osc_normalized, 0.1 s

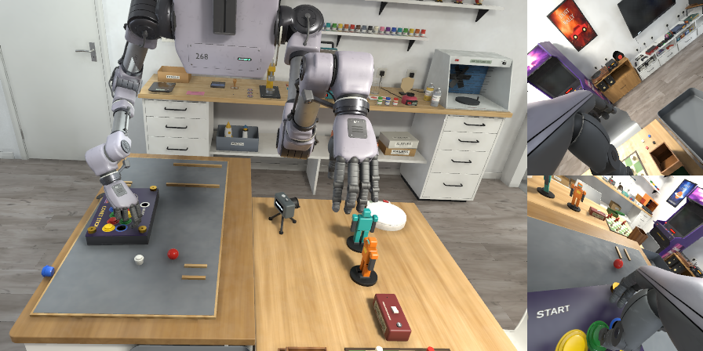R 175 -295 956, -3 -3 -100, 63 77 -4, 42, tips 17 17 124, 23 74 125, 5 74 125, -11 40 66, -27 38 59. L 590 255 1361, 0 0 -100, -100 0 0, 96, tips 15 12 123, 26 -105 124, 5 -106 125, -16 -106 122, -40 -102 103. Base. Camera 1207 87 1723, -87 4 -48, 1 100 7

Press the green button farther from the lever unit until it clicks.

[0.055, 0.022, 0.062, 0.000, 0.000, -0.032, 0.25, 0.000, 0.000, 0.000, 0.000, 0.000, 0.000, 0.000, 0.000, 0.000, 0.000, 0.000, 0.000, 0.000, 0.000, 0.000, 0.000, 0.000, 0.000, 0.000, 0.000, 0.000, -1.00, 0.000, 0.000, 0.000, 0.000, 0.000, 0.000, 0.000, 0.000, 0.000, 0.000, 0.000, 0.000, 0.000, 0.000, 0.000, 0.000, 0.000, 0.000]
